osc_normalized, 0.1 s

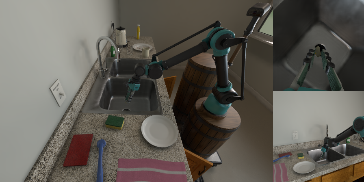R 249 -775 874, 17 -32 -93, -89 -46 0, 22. Camera 920 -728 1519, -77 2 -64, -1 100 4

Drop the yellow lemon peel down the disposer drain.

[-0.018, -0.016, -0.134, 0.009, 0.005, -0.037, 0.65]
